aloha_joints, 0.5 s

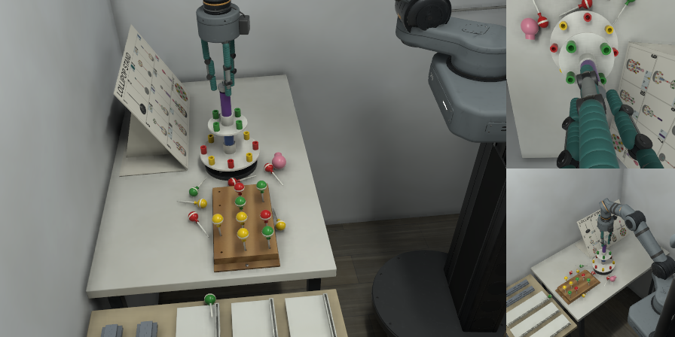R joints 33 -38 49 59 -25 85 -165, 664 -47 254, 0 0 -100, 58 82 0, 39. Torso joints 849. Base. Camera 512 1086 906, 6 -77 -63, -100 -4 -4
[0.573, -0.655, 0.856, 1.028, -0.436, 1.489, -2.876, 0.31, 0.849, 0.000, 0.000, 0.000]

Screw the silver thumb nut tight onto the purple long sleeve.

[0.572, -0.655, 0.857, 1.028, -0.437, 1.489, -2.876, 0.17, 0.849, 0.000, 0.000, 0.000]
